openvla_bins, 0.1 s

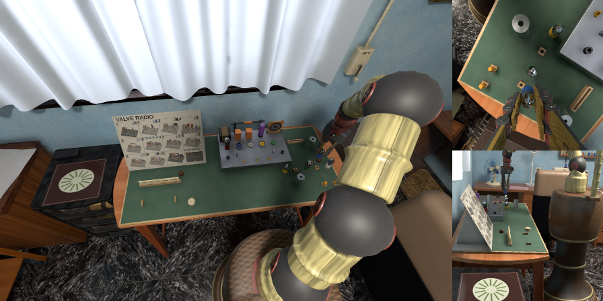R 469 5 966, 1 57 82, -65 -62 44, 23. Base. Camera 960, 0 -58 -82

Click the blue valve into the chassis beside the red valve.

110 124 130 127 121 119 29 128 128 128
